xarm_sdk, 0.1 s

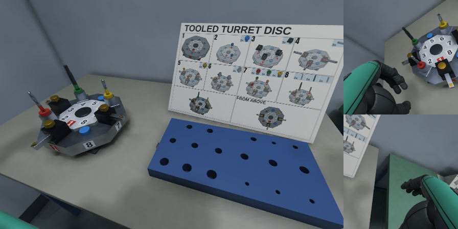R 372 -401 306, 0 1 -100, 90 -43 0, 96, tips 15 -12 123, 21 106 124, 4 106 125, -13 107 122, -28 104 102. L 234 580 259, 1 5 -100, -97 -24 -2, 20, tips 15 -29 124, 24 -64 125, 6 -64 125, -10 -40 66, -21 -39 59. Base. Head 17 32. Camera 151 27 389, 72 25 -64, 29 -96 -4
right.set_servo_cartesian([372.5, -400.6, 306.1, -179.8, -0.4, 64.8])
right.set_gripper_position(850)
right.move_thumb(15.0, -12.0, 123.1)
right.move_index(21.1, 105.6, 124.2)
right.move_middle(4.0, 106.3, 125.3)
right.move_ring(-12.5, 106.7, 121.6)
right.move_little(-28.1, 104.4, 102.2)
left.set_servo_cartesian([234.3, 579.5, 259.1, -179.0, 2.6, -76.0])
left.set_gripper_position(180)
left.move_thumb(14.9, -29.1, 124.3)
left.move_index(23.7, -64.4, 125.4)
left.move_middle(5.9, -64.3, 125.1)
left.move_ring(-9.7, -40.3, 66.1)
left.move_little(-21.3, -39.1, 59.3)
base.move(0.0, 0.0, 0.0)
head.move(17.2, 31.8)

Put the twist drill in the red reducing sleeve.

finish()
